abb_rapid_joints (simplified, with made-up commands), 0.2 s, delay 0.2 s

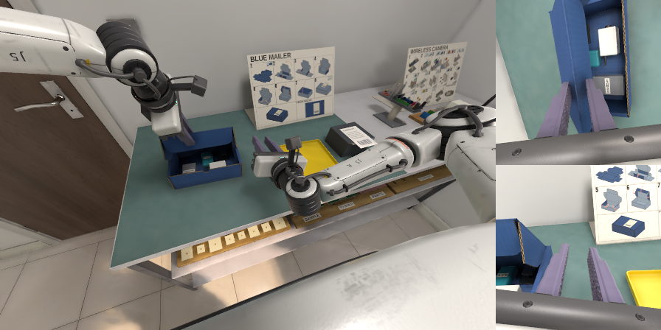R joints 79 49 -113 135 -12 -90 -62, 522 -186 978, 97 -4 -25, -9 -98 -20, 30. L joints 121 16 -119 93 -81 57 -20, 560 28 1016, 41 -12 -91, -91 4 -41, 24. Torso joints 358. Base. Head -17 49. Camera 144 -23 1324, 63 -20 -75, -30 -95 0
T_ROB_R: MoveAbsJ [79.3,48.7,-112.7,134.8,-12.4,-89.6,-61.8], v10, fine, tool0;
T_ROB_R: g_MoveTo 30.4;
T_ROB_L: MoveAbsJ [121.5,16.1,-118.8,92.7,-81.1,56.7,-20.2], v10, fine, tool0;
T_ROB_L: g_MoveTo 24.1;
Set_torso [358.0];
Set_base [0.0,0.0,0.0];
Set_head [-17.3,48.7];

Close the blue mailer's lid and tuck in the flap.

T_ROB_R: MoveAbsJ [79.6,68.9,-109.0,135.8,-11.9,-67.8,-49.0], v500, fine, tool0;
T_ROB_L: MoveAbsJ [124.5,15.3,-127.0,111.2,-112.1,49.7,12.5], v400, fine, tool0;
T_ROB_L: g_MoveTo 22.8;
Set_base [0.1,0.1,0.0];
Set_head [-17.2,48.7];
